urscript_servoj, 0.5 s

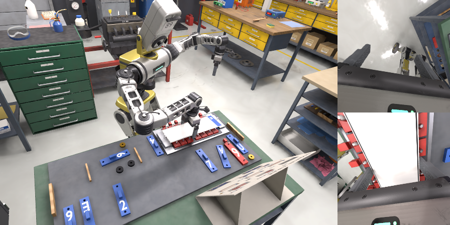R joints 78 36 -82 109 -96 94 13, 397 -109 52, -3 2 -100, 86 -50 -4, 109. L joints 143 89 -123 118 101 -107 44, 319 398 184, 0 0 -100, 24 -97 0, 110. Torso joints 387. Base. Camera 716 -914 860, -38 68 -63, 84 54 7
servoj([1.3693, 0.6283, -1.4324, 1.9090, -1.6838, 1.6346, 0.2204]) # right
rq_move(3) # right
servoj([2.5008, 1.5480, -2.1455, 2.0510, 1.7606, -1.8750, 0.7736]) # left
rq_move(0) # left
set_torso([0.387])
set_base([0.000, 0.000, 0.0000])

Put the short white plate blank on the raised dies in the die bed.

servoj([1.3730, 0.6325, -1.4243, 1.9057, -1.6703, 1.6376, 0.2127]) # right
rq_move(0) # right
set_base([0.000, 0.000, 0.0001])
